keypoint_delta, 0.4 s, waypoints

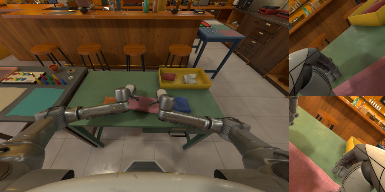R 106 588 459, 0 97 24, 2 -24 97, 38, tips 14 25 134, 25 79 136, 6 80 135, -11 80 131. L -89 590 501, 3 98 21, -16 21 -97, 40, tips 14 -23 133, 25 -80 135, 7 -79 135, -11 -80 131. Base. Head 0 50. Camera 1415, 0 77 64, 100 0 0

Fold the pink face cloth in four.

R498502462501502499503495512t499492501i500501501m500500500r500501500 L512502506499500498518497503t499501500i500500500m500500500r500500500 B500500500
